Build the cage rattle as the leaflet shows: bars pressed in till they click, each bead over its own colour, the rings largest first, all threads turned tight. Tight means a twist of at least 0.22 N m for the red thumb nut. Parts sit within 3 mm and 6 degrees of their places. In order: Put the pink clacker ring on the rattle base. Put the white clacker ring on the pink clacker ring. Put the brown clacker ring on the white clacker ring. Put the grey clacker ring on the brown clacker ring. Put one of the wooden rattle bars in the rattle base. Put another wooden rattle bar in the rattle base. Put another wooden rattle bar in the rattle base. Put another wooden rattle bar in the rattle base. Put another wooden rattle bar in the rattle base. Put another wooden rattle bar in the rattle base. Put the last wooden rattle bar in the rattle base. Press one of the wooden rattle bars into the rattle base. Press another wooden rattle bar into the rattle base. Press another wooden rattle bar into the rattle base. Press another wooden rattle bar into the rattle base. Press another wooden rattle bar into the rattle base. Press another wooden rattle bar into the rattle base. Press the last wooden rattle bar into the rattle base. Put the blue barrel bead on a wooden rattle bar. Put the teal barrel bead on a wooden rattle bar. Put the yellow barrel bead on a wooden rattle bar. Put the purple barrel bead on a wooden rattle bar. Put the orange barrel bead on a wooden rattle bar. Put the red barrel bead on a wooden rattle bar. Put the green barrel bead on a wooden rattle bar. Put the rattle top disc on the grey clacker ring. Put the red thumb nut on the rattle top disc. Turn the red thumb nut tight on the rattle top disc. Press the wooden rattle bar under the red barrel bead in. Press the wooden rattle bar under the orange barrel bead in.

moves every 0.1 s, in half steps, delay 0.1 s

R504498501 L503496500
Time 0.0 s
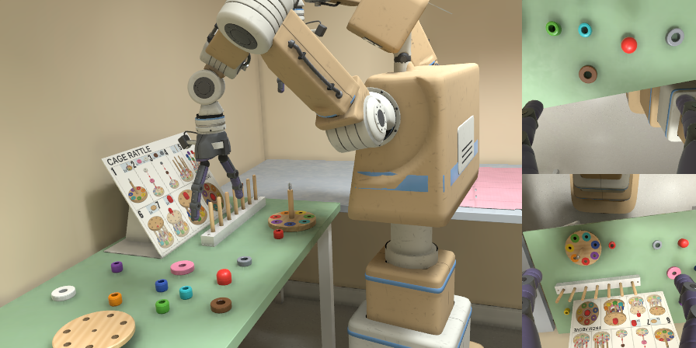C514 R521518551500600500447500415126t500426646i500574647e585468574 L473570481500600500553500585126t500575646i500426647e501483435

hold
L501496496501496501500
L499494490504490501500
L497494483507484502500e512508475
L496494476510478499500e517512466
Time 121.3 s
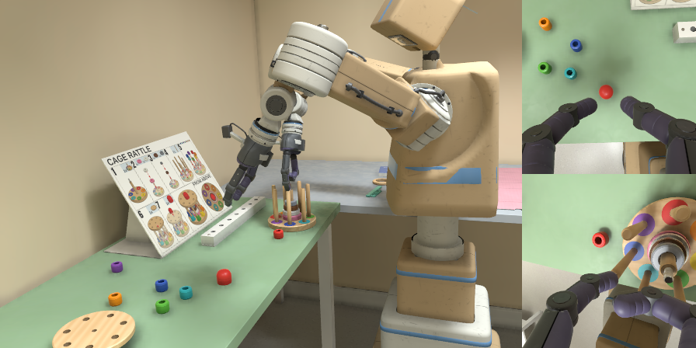C514 R513589572486593466536537586000t500500646i500511608e564510631 L480572494454587519538500592022t500519646i500481647e519502430

R524474507t500499502
R545470512t500500501e525476529
R555490516t500500499
R552512516
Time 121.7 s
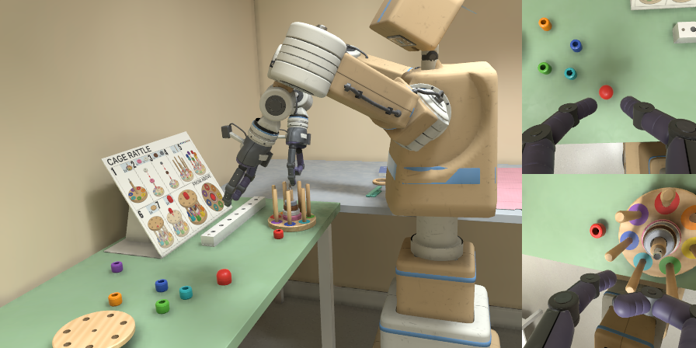C514 R520586574485593466536537586000t500500647i500511608e568507636 L480572494454586519538500592022t500519646i500481647e520501430

R531520509
R513518504
R504516501
R503514500
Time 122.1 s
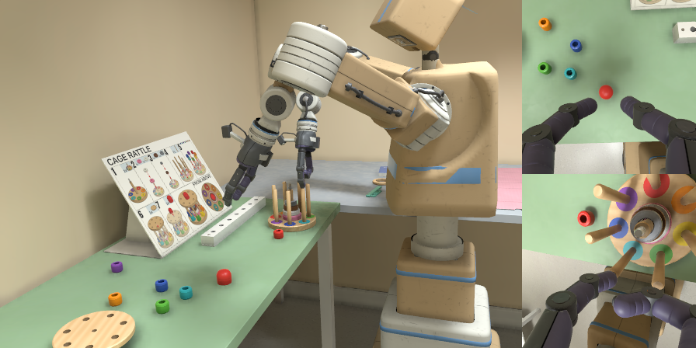C514 R524589575486593466536537586000t500500645i500511608e569509639 L480572494454586519538500592022t500519646i500481647e520501430

R506516503t500500501
R504514504
Rt500500502
hold
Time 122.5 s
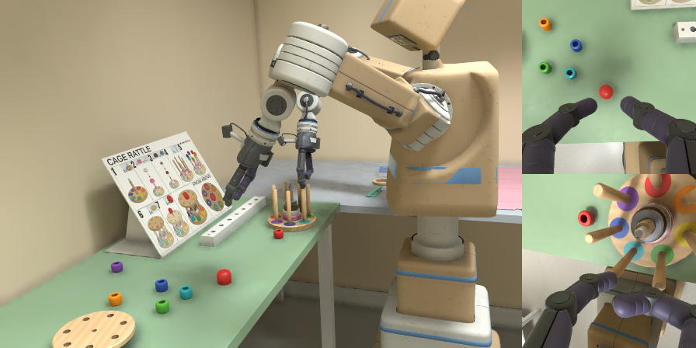C514 R524590575485593466535537586000t500501645i500511608e569509639 L480572494454586519538500592022t500519646i500481647e519501430

hold
Rt500499502
Rt500498503
hold
Rt500497503
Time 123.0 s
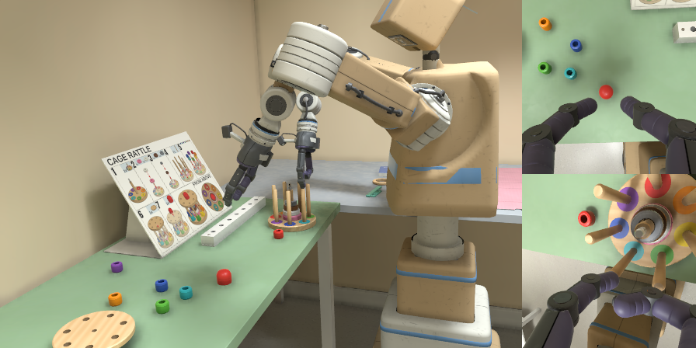C514 R524589575485593466535537586000t500502645i500511608e569509639 L480572494454586519538500592022t500519646i500481647e519501430

R504508501t500496503
R504496501
R506484509t500496503
R514472526t500496503
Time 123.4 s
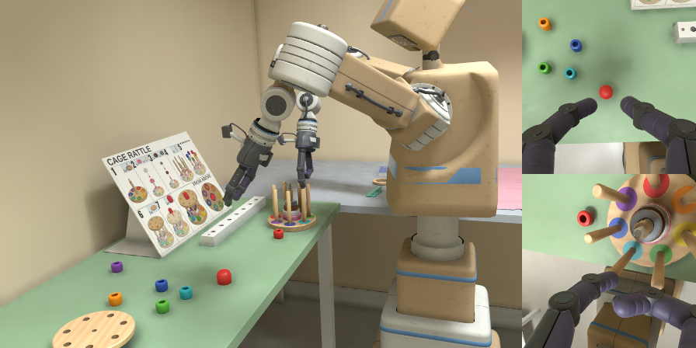C514 R524589575486593466536536586000t500500647i500511608e569508639 L480572495454587519538500592022t500519646i500481647e519502430

R522476543t500500499
R523498550t500502498
R521516544
R512518524
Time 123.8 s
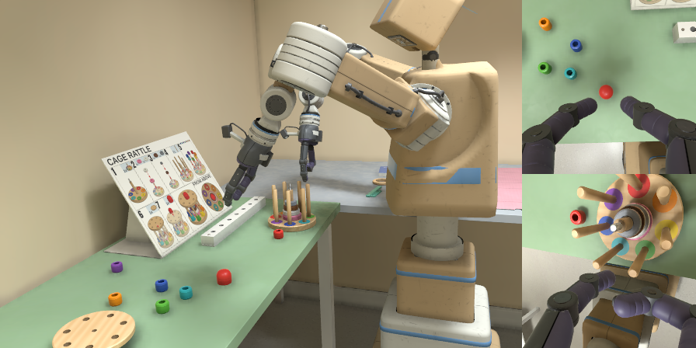C514 R528587584486593466536537586000t500499647i500511608e575508647 L480572494454586519538500592022t500519646i500481647e520501430

R504514507
R503516500
R503516500
R504516501
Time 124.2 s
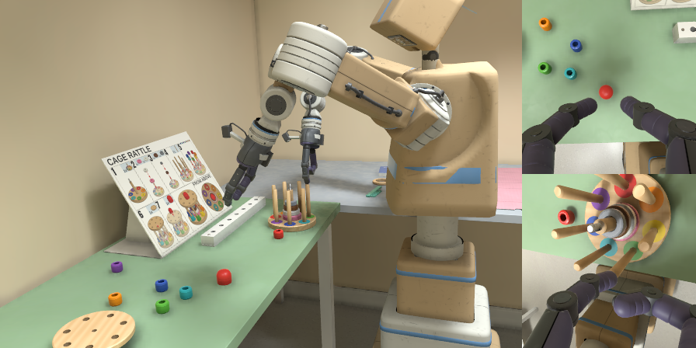C514 R528589585485593466535537586000t500500646i500511608e575510648 L480572494454586519538500592022t500519646i500481647e520501430

hold
hold
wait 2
R504500501t500499502
R503486506
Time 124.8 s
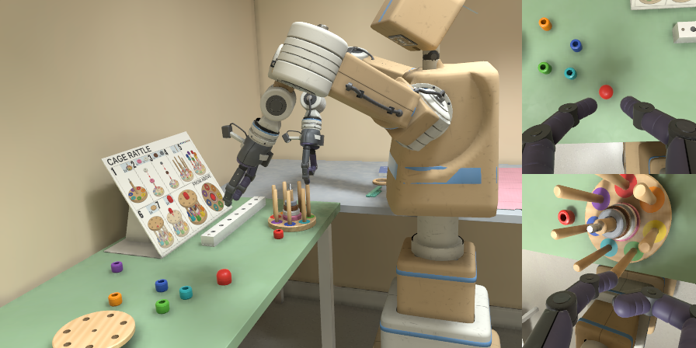C514 R528590585486593466535537586000t500500645i500511608e575510648 L480572494454586519538500592022t500519646i500481647e519502430

R493474518
R483470537
R478490546t500501499
R480512545
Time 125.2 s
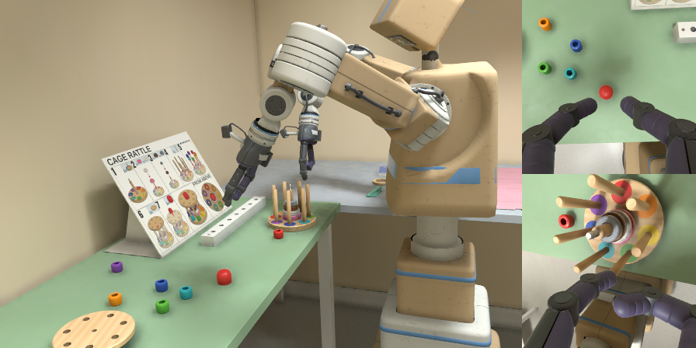C514 R525585591486593466536537586000t500499647i500511608e577508649 L480572494454587519538500592022t500519646i500481647e520501430

R487520530
R496516510
R503516500
R504516499
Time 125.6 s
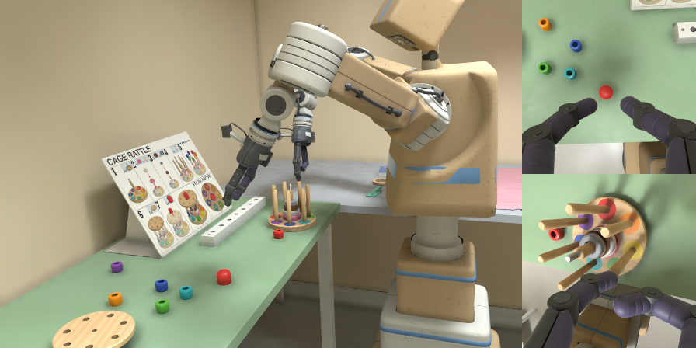C514 R522589595486593466536537586000t500501646i500511608e577510650 L480572495454587519538500592022t500519646i500481647e520501430

Rt500499501
R506514503
Rt500498502
hold
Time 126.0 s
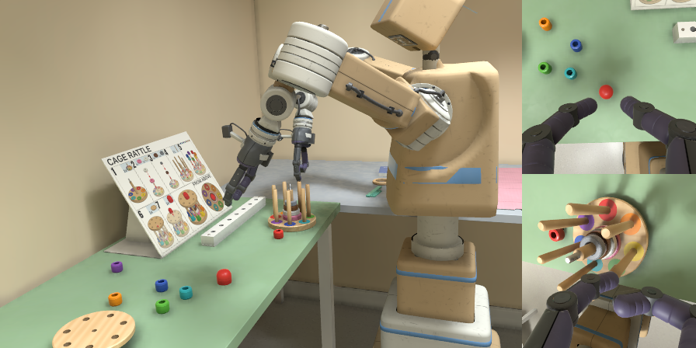C514 R522590595485593466535537586000t500501645i500511608e577511650 L480572494454586519538500592022t500519646i500481647e519502430

R504508501t500498502
R504486501t500497503e501488496
R506458500e507472493
R504434499t500499501e511462492
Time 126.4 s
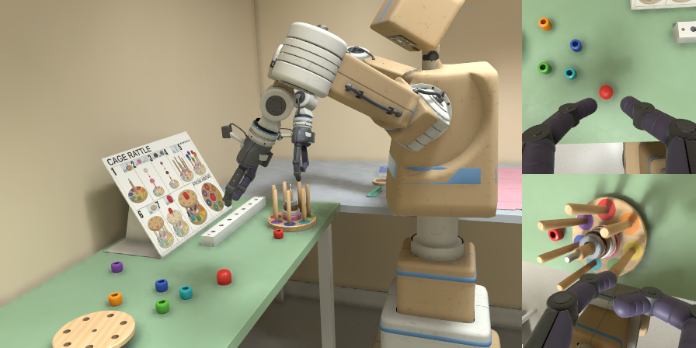C514 R523586596486593466536537586000t500499647i500511608e578508649 L480572495454587519538500592022t500519646i500481647e520502430

R504432499t500501499e511464492
R503458500e507476493
R503484500t500501499e500492494
hold
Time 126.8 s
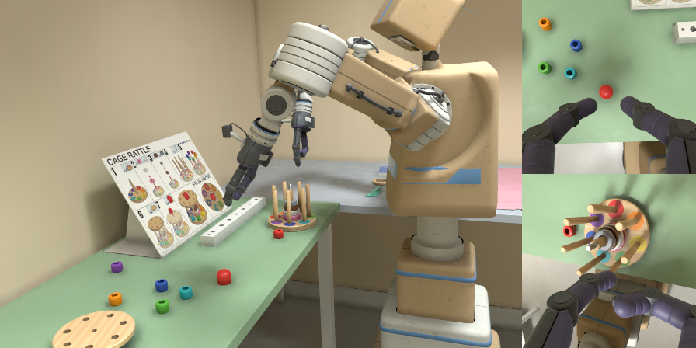C514 R523577595486593466536536586000t500500646i500511608e580503648 L480572494454587519538500592022t500519646i500481647e520502430

hold
hold
Rt500489504i500503511
Rt500465508i500520531
Rt500446504i500546537
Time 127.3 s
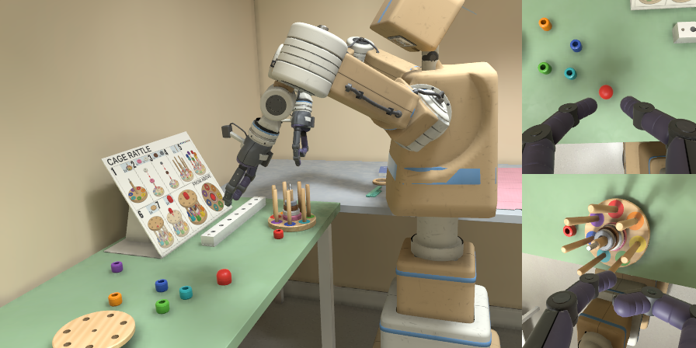C514 R523577595486593466536536586003t500493649i500513616e580503648 L480572494454586519538500592022t500519646i500481647e520502430

Rt500448498i500555524
Rt500460492i500538508
Ri500521499
hold
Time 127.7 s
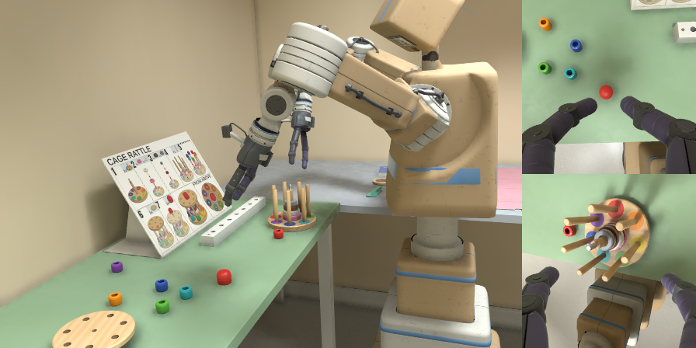C514 R523577595486593466536536586120t500431648i500568648e580503648 L480572494454587519538500592022t500519646i500481647e520502430

hold
R524496527504500499500t500505500i500494500 L479518498t500506500i500494500
R547492554511500494500t500514500i500488500 L451542495t500510500i500490500
R568488579518500493500i500489500 L427566493501500501500
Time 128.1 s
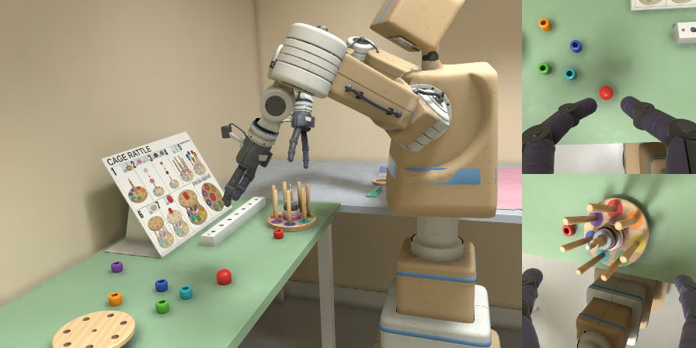C514 R526577599487594469536534587123t500430646i500569647e584501651 L477575494454587519538500592028t500523646i500478647e518505430

R578486589520500492500t500509499i500490499 L415574490i500495500
R586486595521500490500t500505500i500490500 L410580487501500504500e473546512
R588488596523500489500t500505500i500489500 L407580487e473550515
R588486599524500488500t500505500i500489500e562470512 L404582487e470560524
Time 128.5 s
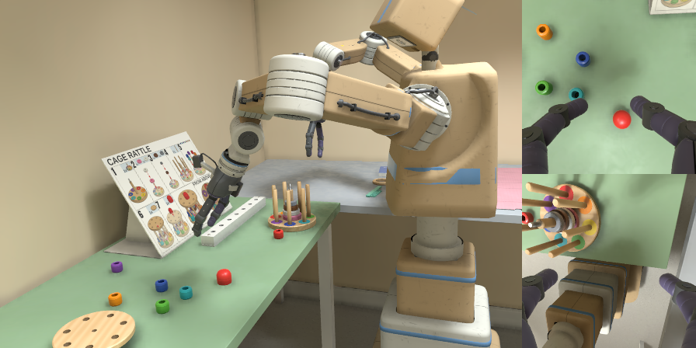C514 R541575618491598482538520591096t500443646i500555647e597497657 L459591492453586520538500592042t500529646i500471647e512515432

R585488596524500488500t500506500i500489500e562466504 L407582487501500504500
R575488583520500489500t500507500i500489500e554468498 L421568490
R560490567517500492500t500508500i500496500e540478498 L436554492501500507500
R538492542t500508500i500495500e520488497 L465530495
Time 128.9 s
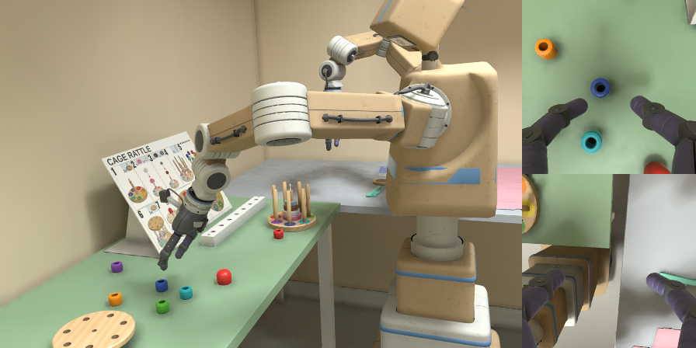C514 R557573636498600496538504592075t500451646i500542647e610492658 L440607490453586520539500592042t500529646i500471647e506525439

Rt500508500 L489510497
Rt500496500i500498500
R503498500501500499500t500502500i500491499
Rt500504500i500499500
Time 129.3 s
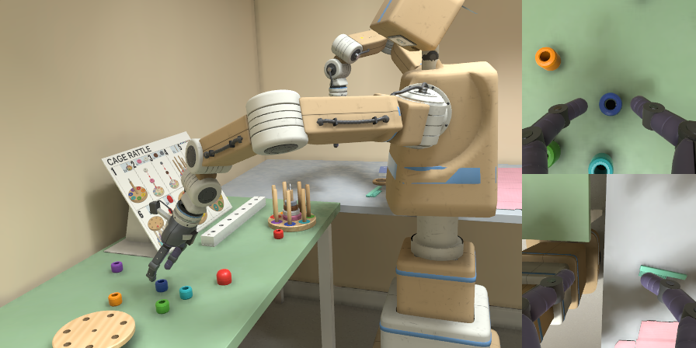C514 R560572640499600499538501592067t500455646i500539647e611491658 L437610490451585520539500592042t500529646i500471647e506526439

Ri500496499
Rt500503500i500503500
hold
hold
hold
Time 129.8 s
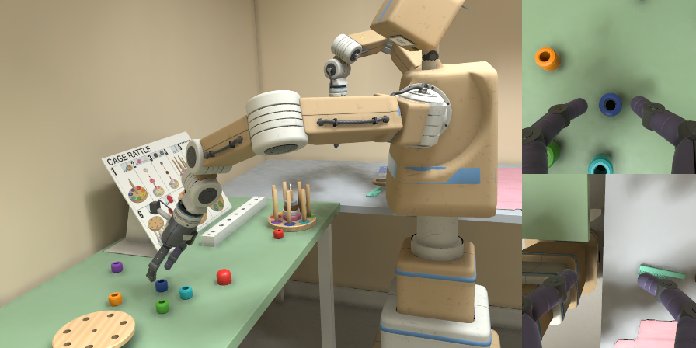C514 R560572640500600500538500592060t500461646i500538647e611491658 L437610490451585520538500592042t500529646i500471647e506526439

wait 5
L500512503
L500526506
L501534504
L501530501
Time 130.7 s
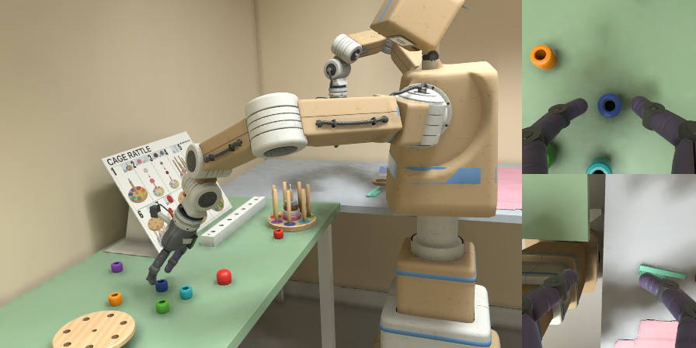C514 R560572640500600500538500592060t500461646i500538647e611491658 L437614491451585520539500592042t500529646i500471647e505528441

L503518500
hold
hold
hold
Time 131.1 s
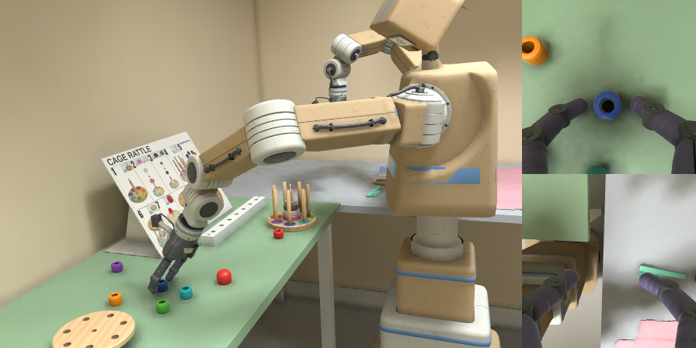C514 R560572640500600500538500592060t500461646i500538647e611491658 L437617491451585520538500592042t500529646i500471647e505530441

Lt500494500i500506500
Lt500488500i500512500
Lt500491500i500509500
Lt500497499i500506498
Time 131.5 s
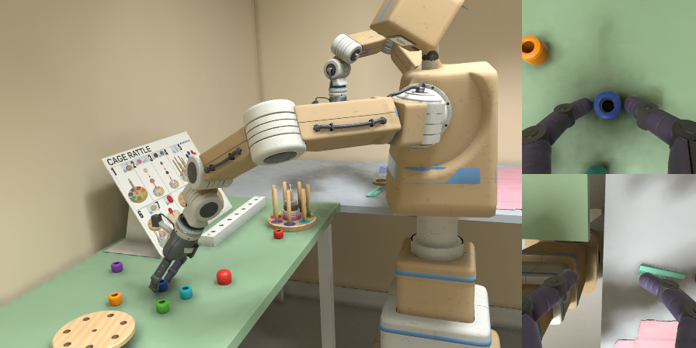C514 R560572640500600500538500592060t500461646i500538647e611491658 L437617491451585520538500592025t500520646i500479647e505530441

Lt500494498i500511496
Lt500492497i500513495
L504490501t500491497
L513464510
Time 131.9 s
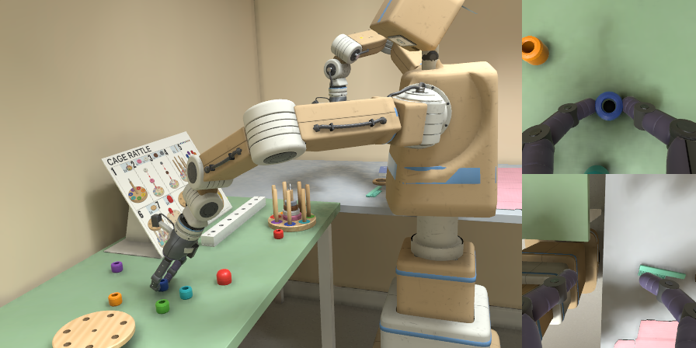C514 R560572640500600500538500592060t500461646i500538647e611491658 L437617491451585520539500592022t500520646i500481646e505530441

L525436523501502499500i500511497
L546432547500518500500
L568444567499536499500
L581454580499542499500
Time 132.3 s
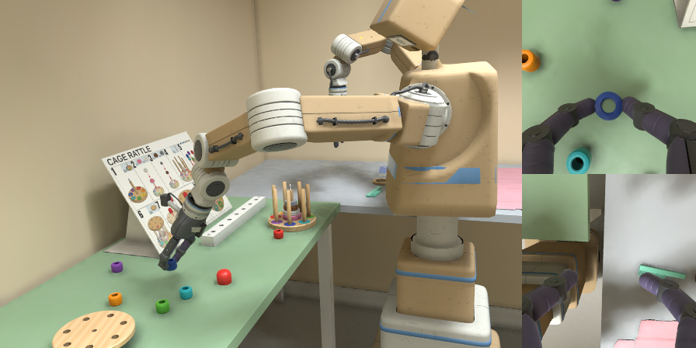C514 R560572640500600500538500592060t500461646i500538647e611491658 L446605500454585526550500587022t500520645i500481646e506523439

L582460585500540500500
L584464586500540500500e495474521
L582466585501538499500e494470528
L584466586500538497500e491474537
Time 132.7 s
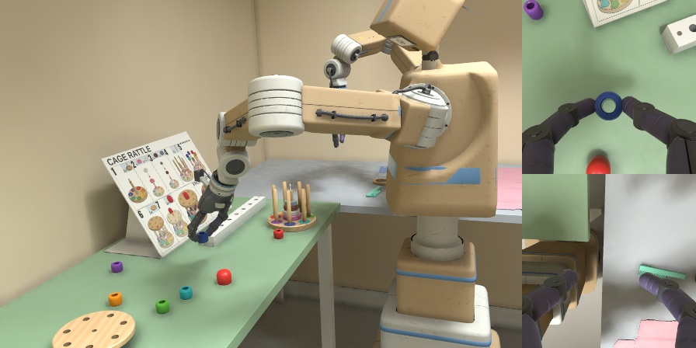C514 R560572640500600500538500592060t500461646i500538647e611491658 L463598518462584538572501570022t500520645i500481646e506518443

L585466585500538497500e489478544
L585464585500538500500
L584464586500538500500
L581466583501538499500
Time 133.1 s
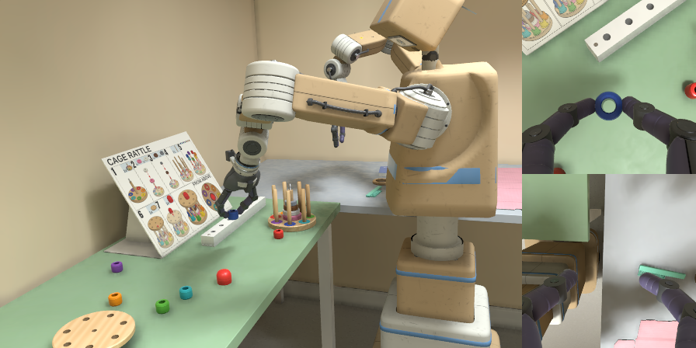C514 R560572640500600500538500592060t500461646i500538647e611491658 L480591536474585546588501548022t500520645i500481646e504513452

L584464586501540499500
L582464585500538500500
L581466583500538500500e502474574
L582472585501544499500e503480572
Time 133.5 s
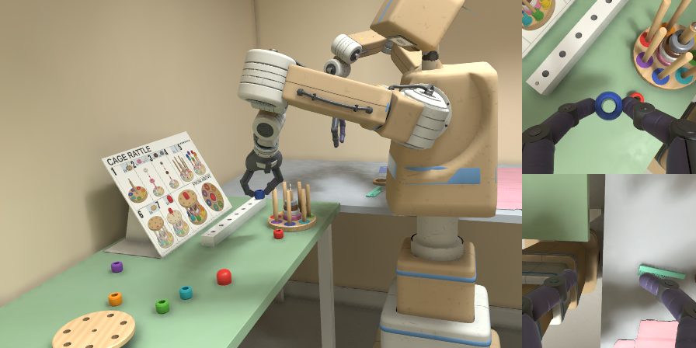C514 R560572640500600500538500592060t500461646i500538647e611491658 L498584554488585551598501522022t500520645i500481646e504507466

L579480582501546499500
L570502569501534499500
L552520550501516499500
L528518526
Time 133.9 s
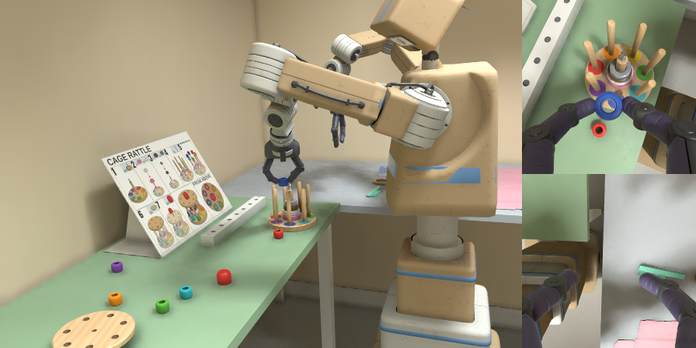C514 R560573640500600500538500592060t500461646i500538647e611491658 L512584569501585553600500498022t500520645i500481646e504507480

L510506507501502501500
hold
L501498496
hold
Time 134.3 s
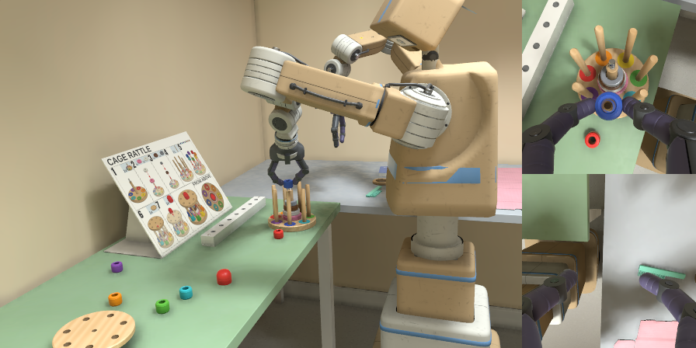C514 R560572640500600500538500592060t500461646i500538647e611491658 L513586571501585553600501497022t500520645i500481646e504508482

hold
L501498496
L500498494
hold
hold
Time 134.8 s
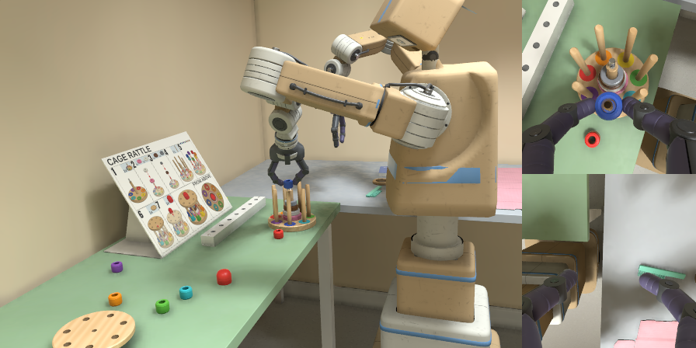C514 R560573640500600500538500592060t500461646i500538647e611491658 L513586570501585553600501497022t500520645i500481646e504508481

hold
L500504500
L499512501
L499518501
L500520500
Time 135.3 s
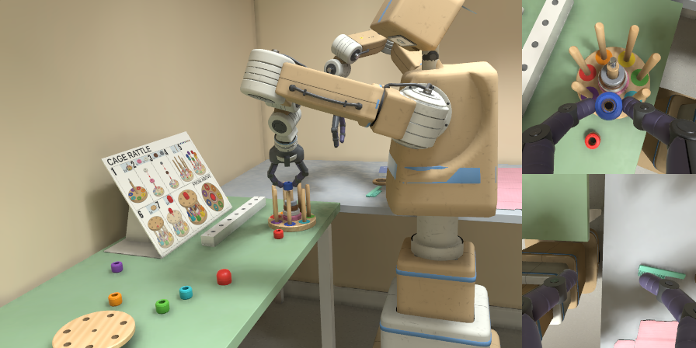C514 R560573640500600500538500592060t500461646i500538647e611491658 L513588571501585553600500497022t500520645i500481646e504510482

L500530497
L501544496
L500554497
L503562497
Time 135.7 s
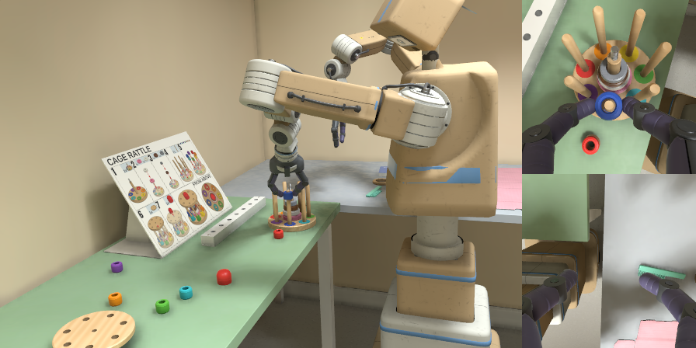C514 R560573640500600500538500592060t500461646i500538647e611491658 L512597571501585553600501497022t500520645i500481646e502516484

L503564497
L503562497
L500550497
L501538496t500494498i500509497
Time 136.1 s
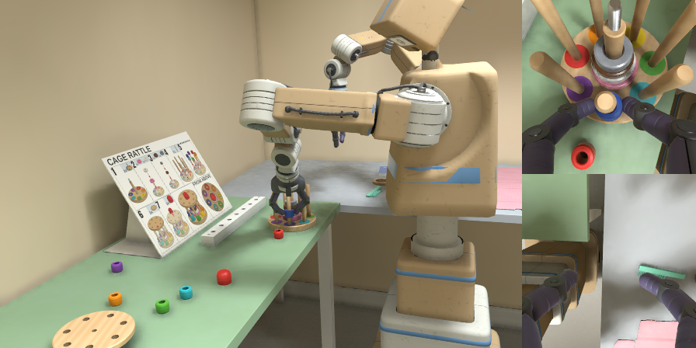C514 R560573640500600500538500592060t500461646i500538647e611491658 L513610571501585553600500497022t500520645i500481646e501525486

L501520496t500498499i500503499
Lt500501500i500499500
Lt500503500i500497500
Lt500503500i500497500
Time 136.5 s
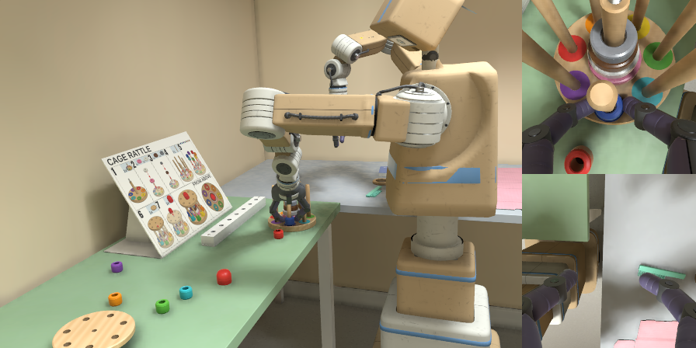C514 R560572640500600500538500592060t500461646i500538647e611491658 L513613571501585553600501497026t500521646i500479646e501527486

hold
Li500498500
Lt500501500
hold
Lt500501500
hold
L501492496
L503464489
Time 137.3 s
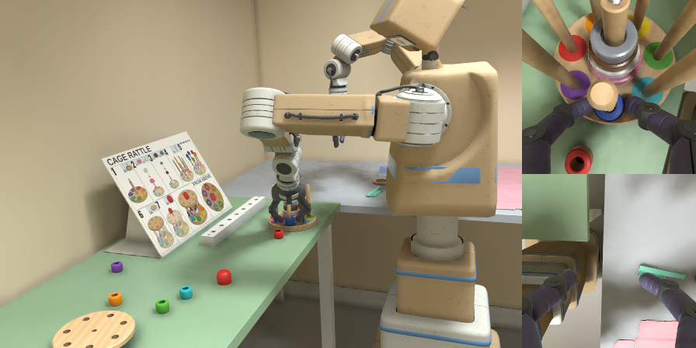C514 R560573640500600500538500592060t500461646i500538647e611491658 L513613571501585553600501497032t500525646i500476646e501527486

L505438476
L496432456
L484446438499498499500e499458434
L466468422499486499500e501470424
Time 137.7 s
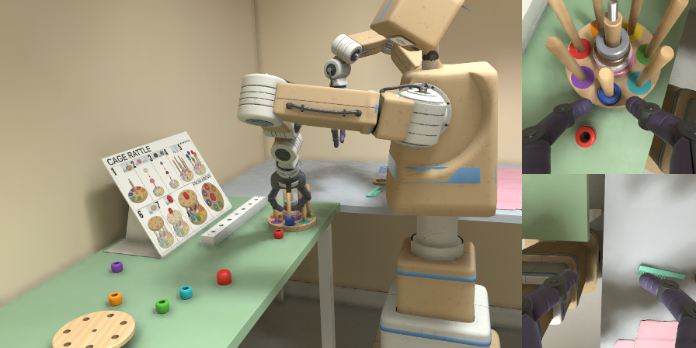C514 R561573640500600500538501592060t500461646i500538647e611491658 L511601563500585553600501498032t500525646i500476646e501518476

L450486409500472500500t500505500i500495500
L438500402500458500500
L431506397500450500500
L429510399500450500500
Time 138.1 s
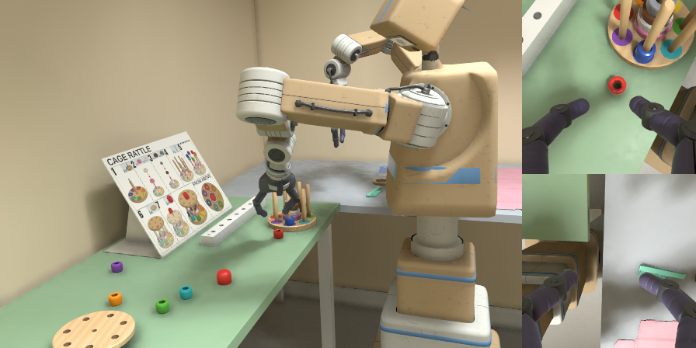C514 R560572640500600500538500592060t500461646i500538647e611491658 L499600543486584552597500525041t500529646i500472646e502517457

L428514394499452499500
L426516396499456499500e522514425
L425514397500456500500e526510430
L426514399499456501500
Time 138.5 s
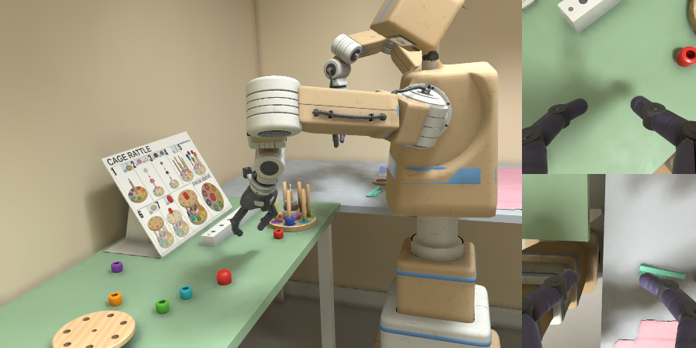C514 R560572640500600500538500592060t500461646i500538647e611491658 L482603521471585545583499556042t500529646i500471646e507520440

L426514399499456501500
L426514399499458501500
L428514400499458501500
L428514400499456501500
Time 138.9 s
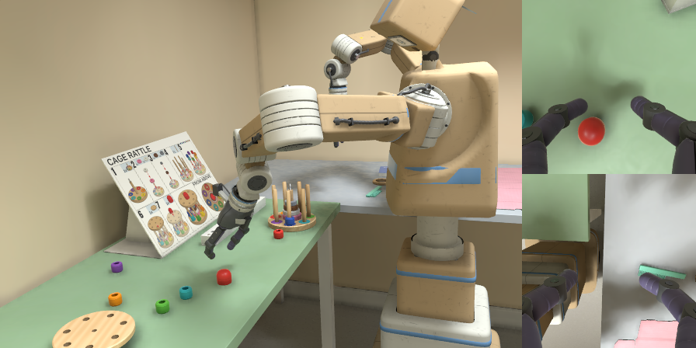C514 R560572640500600500538500592060t500461646i500538647e611491658 L466607499459585533562500578042t500530646i500471646e513524429

L429514404500458500500
L442510420500466500500e506504492
L456506437499474501500
L476500467499484501500
